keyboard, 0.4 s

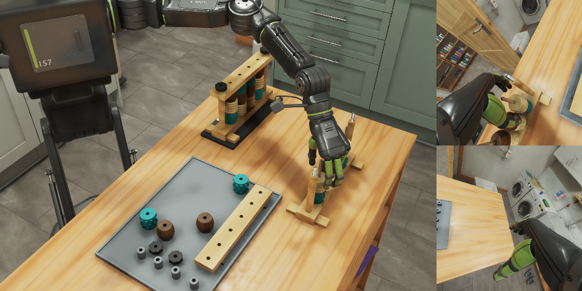R -439 597 609, 0 100 0, 34 0 -94, 96, tips 15 -12 123, 21 106 124, 4 106 125, -13 107 122, -28 104 102. L 233 817 826, 1 100 2, -38 -1 92, 67, tips 14 -6 124, 24 -88 125, 6 -87 126, -10 -40 61, -22 -39 55. Base. Camera 938, -1 66 75, 100 2 0

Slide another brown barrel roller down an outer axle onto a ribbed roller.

L> a5 r69 s2 e1 middle 0 1 0 ring 0 0 1 little 1 0 2
